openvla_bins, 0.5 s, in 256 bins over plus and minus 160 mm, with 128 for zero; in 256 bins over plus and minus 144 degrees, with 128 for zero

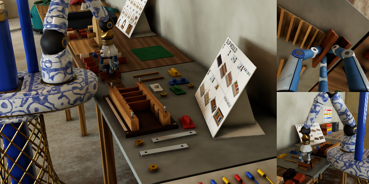R -141 -100 2259, 6 93 37, -28 -34 90, 15, tips 0 -12 146, 14 10 147, -14 10 147. Base. Camera 1638, -7 -93 -37

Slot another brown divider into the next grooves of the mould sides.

129 114 117 128 128 128 0 128 129 127 127 124 127 130 125 127 128 128 128
